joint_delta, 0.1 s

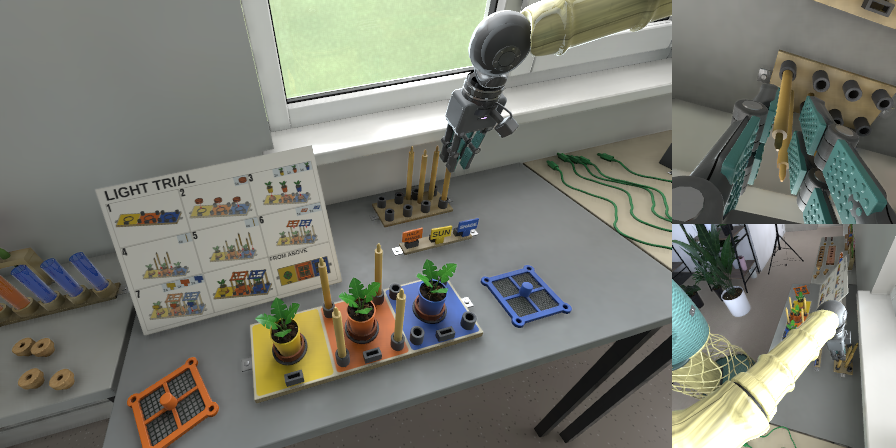R joints 112 52 57 100 -93 -68 73, 815 -349 154, 23 -11 -97, 43 90 0, 20. Torso joints 599. Base. Camera 491 210 517, 61 -44 -66, -64 -77 -8

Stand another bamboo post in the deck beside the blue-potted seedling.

R501500500500501500500480 B500500500
